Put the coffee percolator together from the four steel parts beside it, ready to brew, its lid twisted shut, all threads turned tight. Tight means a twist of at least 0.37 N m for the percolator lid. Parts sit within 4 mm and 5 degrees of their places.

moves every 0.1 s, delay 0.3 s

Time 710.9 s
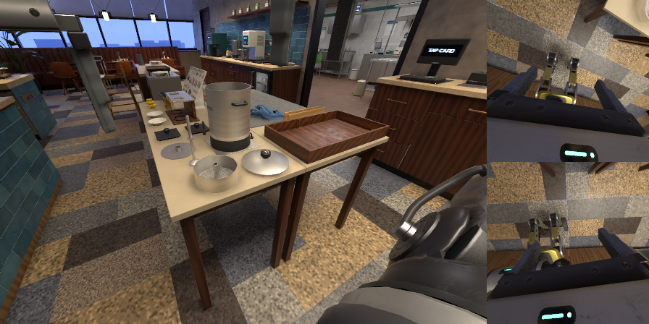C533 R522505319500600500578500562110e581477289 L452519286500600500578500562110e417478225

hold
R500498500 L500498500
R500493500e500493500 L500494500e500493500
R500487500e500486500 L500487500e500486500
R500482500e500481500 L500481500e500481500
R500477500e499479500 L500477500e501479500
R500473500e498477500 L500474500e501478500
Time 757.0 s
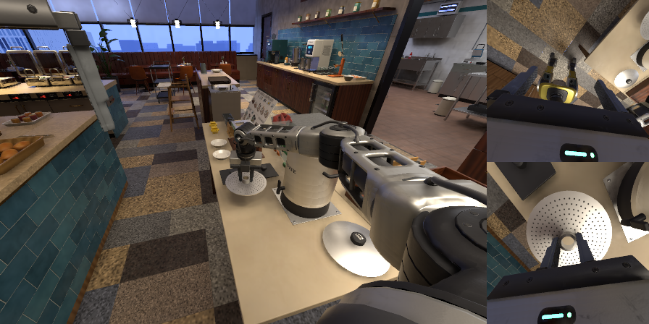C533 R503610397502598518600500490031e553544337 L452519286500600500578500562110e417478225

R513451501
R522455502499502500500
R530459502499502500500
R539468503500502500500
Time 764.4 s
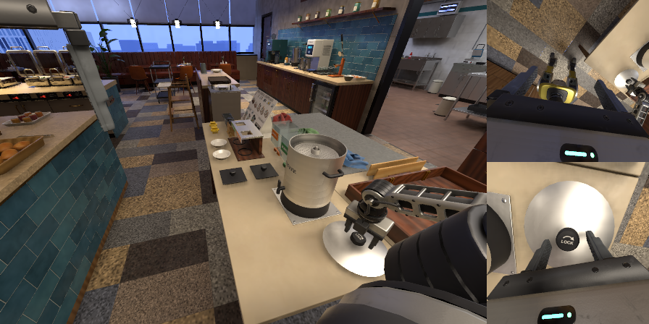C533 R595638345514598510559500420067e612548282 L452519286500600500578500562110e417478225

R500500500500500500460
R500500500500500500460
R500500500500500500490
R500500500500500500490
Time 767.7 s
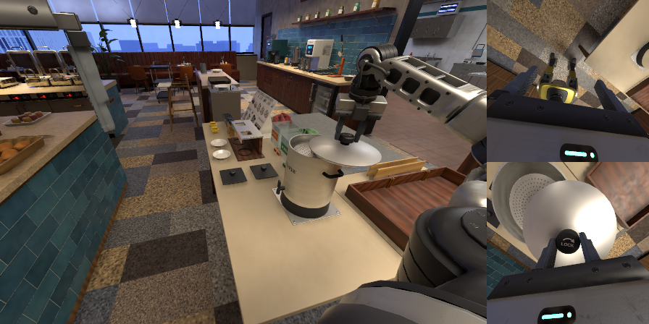C533 R577563382505599516595500469043e601532307 L452519286500600500578500562110e417478225

R488503525502495499500
R496506511
R501507504
R501504501
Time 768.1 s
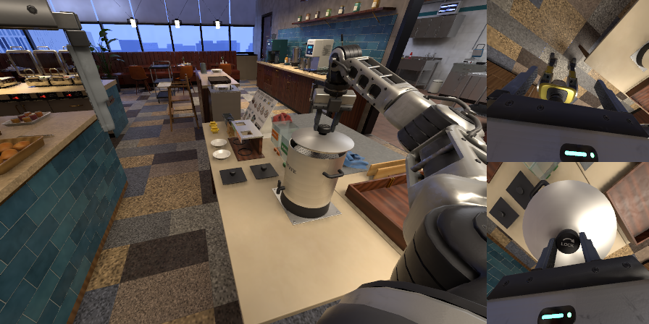C533 R568564401503599517598500480043e583534325 L452519286500600500578500562110e417478224

R500502500
R500500500500500500500
hold
hold
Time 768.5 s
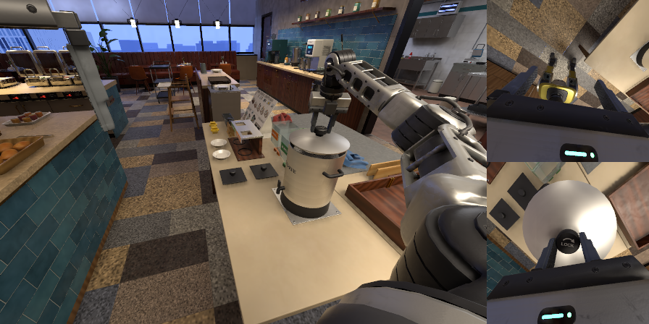C533 R568566402504598517598500481043e582534325 L452519286500600500578500562110e417478225

R500504499
R500509499
R501510500
R501508500
R500504500
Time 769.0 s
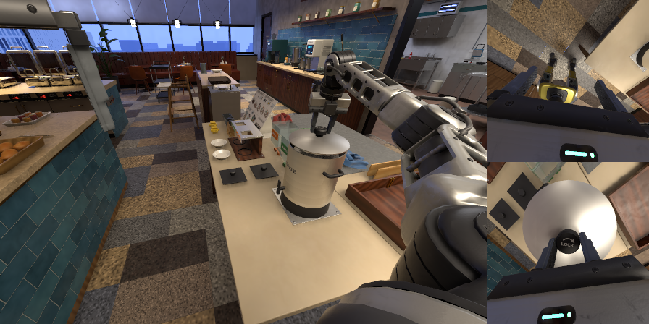C533 R568567402504598517598500481043e583534325 L452519286500600500578500562110e417478225

hold
hold
R500501500500508500500
R500501500500515500500
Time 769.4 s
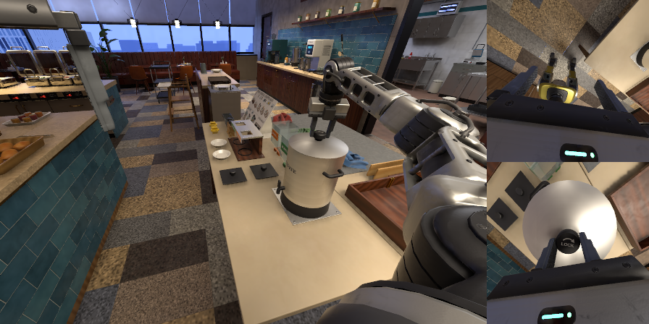C533 R568570402503598517598500481043e584535325 L452519286500600500578500562110e417478225

R500501500500518500500
R500501500500519500500
R500501500500519500500
R500501500500519500500
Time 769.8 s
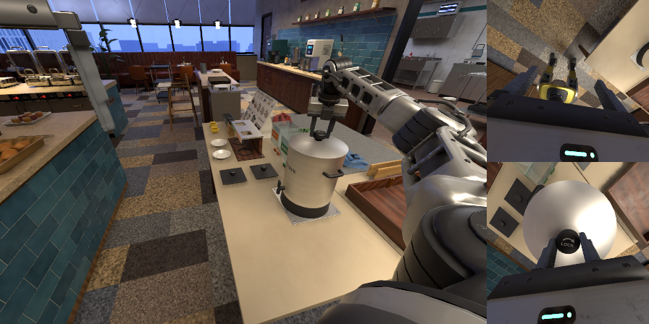C533 R568570402506598517594500467043e583535325 L452519286500600500578500562110e417478225

R500501500500518500500
R500501500500518500500
R501500500500519500500
R501500500500519500500
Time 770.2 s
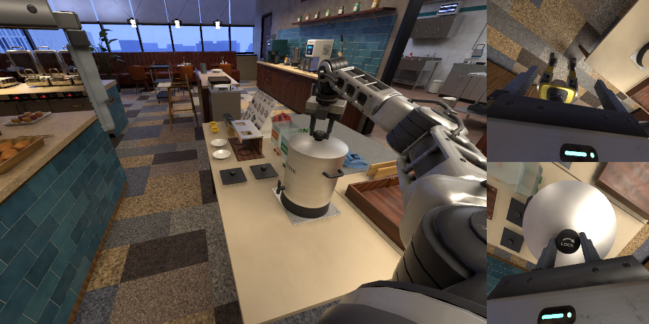C533 R568570402510598514581500441043e581535326 L452519286500600500578500562110e417478225

R500500500500518500500
R500500500500518500500
R500500500500518501500
R501500500500518501500
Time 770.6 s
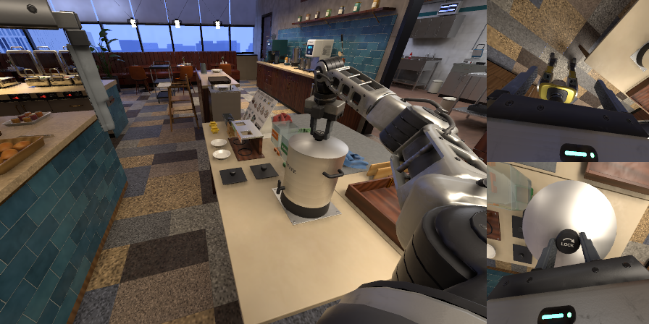C533 R568570401514598510559500419043e578535328 L452519286500600500578500562110e417478225

R501500500500519500500
R501500500500519500500
R501500500500518500500
R501500500500518500500
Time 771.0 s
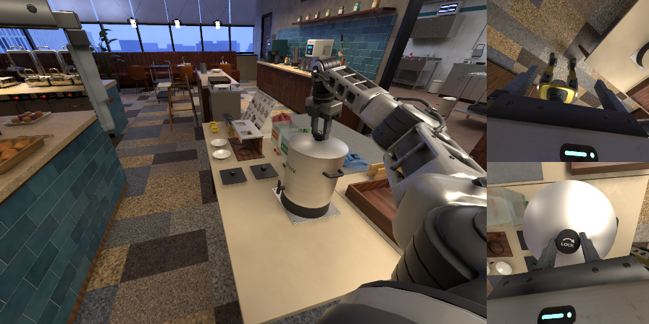C533 R568570401516598506533500406043e575535330 L452519286500600500578500562110e417478225

R501500499500518500500
R501500499500519500500
R501500499500519500500
R501500500500519500500
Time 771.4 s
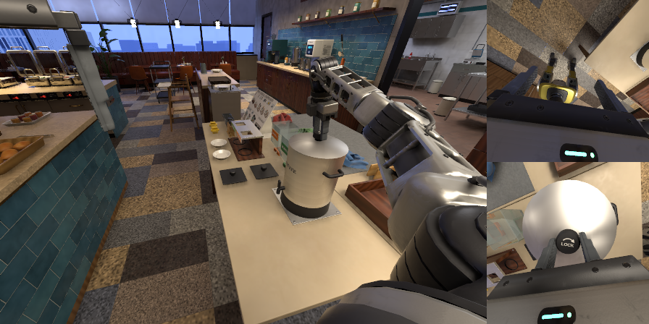C533 R568570401517599502510500401043e572535331 L452519286500600500578500562110e417478225

R501500499500519500500
R501500499500518500500
R501500499500512500500
R500500500
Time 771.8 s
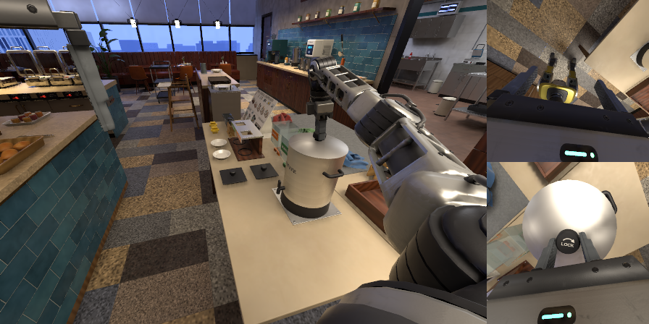C533 R568570401517599497483500401043e568534333 L452519286500600500578500562110e417478225

hold
hold
R499500500500506500500
R499500500500510500500
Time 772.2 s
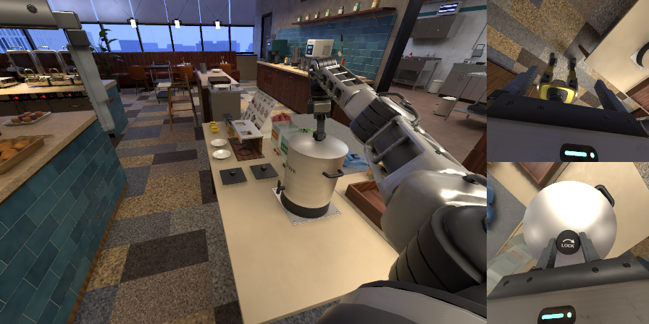C533 R569570401516599495470500405043e566533334 L452519286500600500578500562110e417478225

R500500500500512500500
R500500500500512500500
R501500500500509500500
hold
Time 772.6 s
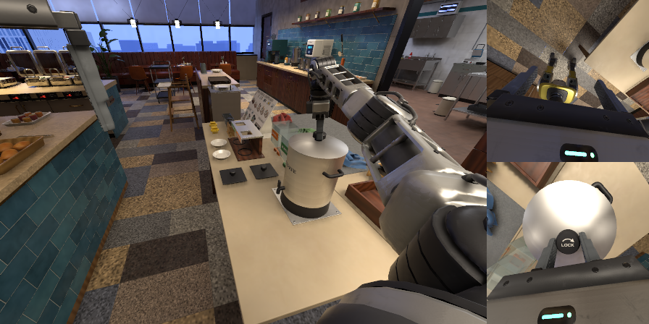C533 R568570401516599493460500408043e564532335 L452519286500600500578500562110e417478225

hold
R500500500500503500522
hold
hold
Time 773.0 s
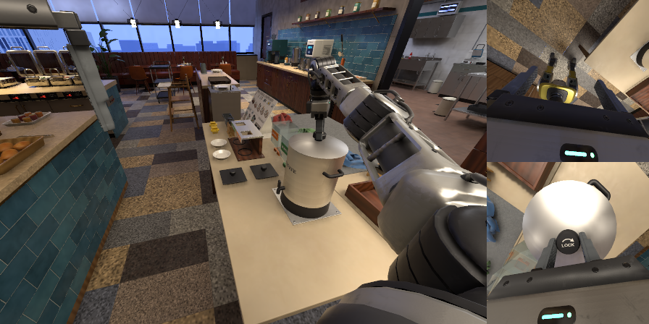C533 R568570401515599492455500410043e563532335 L452519286500600500578500562110e417478225

hold
R500499500
R500493500
R499487500
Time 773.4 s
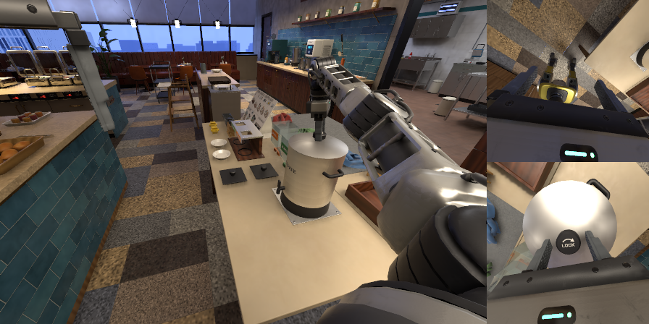C533 R568570401515599492453500412065e562532335 L452519286500600500578500562110e417478225

R498480501
R498475502
R498478501
R499485500
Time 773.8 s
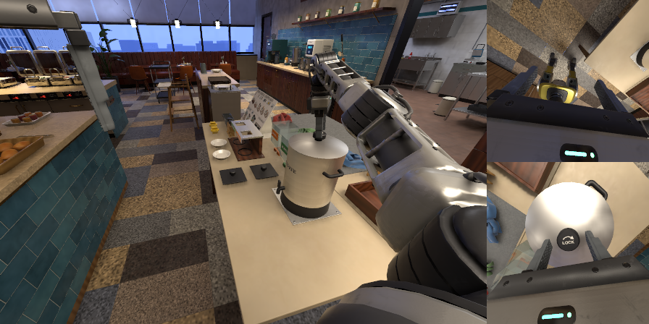C533 R568567401515599492453500412065e561530335 L452519286500600500578500562110e417478225

R500492500
hold
hold
hold
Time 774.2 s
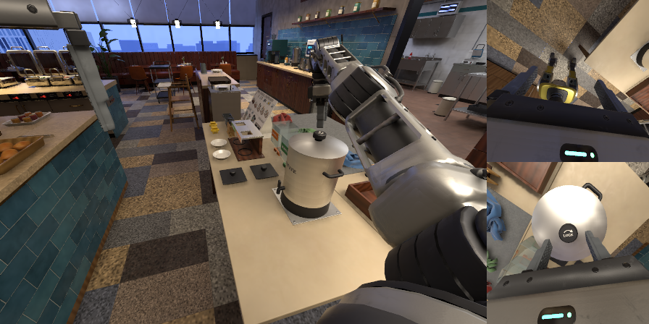C533 R568558401515599492453500412065e553521336 L452519286500600500578500562110e417478225

hold
R503496497501501500500
R505492491e541513494
R508491485500500500500e541505491
R508489480e538496487
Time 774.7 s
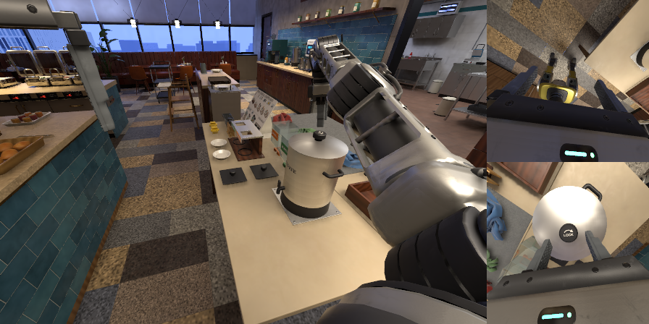C533 R568558401515599492453500412065e552520336 L452519286500600500578500562110e417478225

R509486477e539489481
R510486475e535486481
R510488477499500500500e527487482
R508490482e519489485
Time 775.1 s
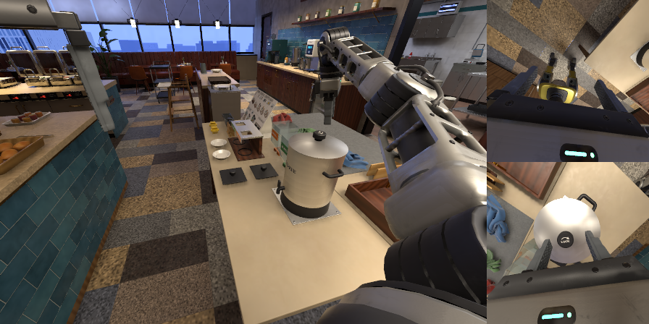C533 R571553394516599493453501412065e569522332 L452519286500600500578500562110e417478225

R504495490e510494492
hold
hold
hold
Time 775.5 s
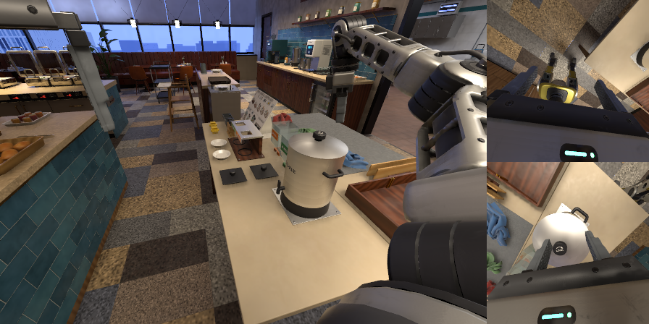C533 R574548386516598493453501412065e581517324 L452519286500600500578500562110e417478225

R500499500
hold
hold
hold
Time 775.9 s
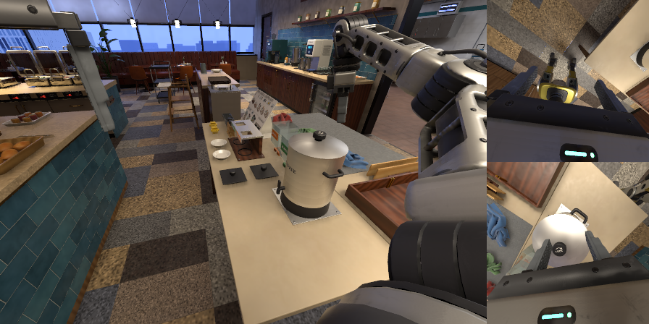C533 R575548385516598492453500412065e582517323 L452519286500600500578500562110e417478225

hold
hold
hold
hold
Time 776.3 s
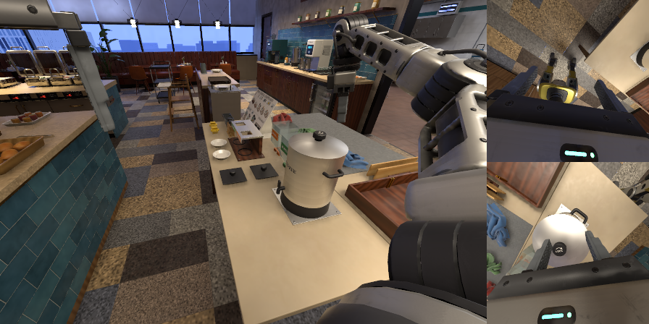C533 R575548385516598492453500412065e582517323 L452519286500600500578500562110e417478225

hold
hold
hold
hold
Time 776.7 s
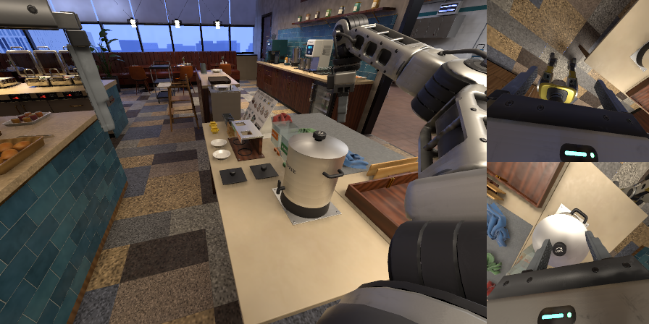C533 R575548385516598492453500412065e582517323 L452519286500600500578500562110e417478225

done
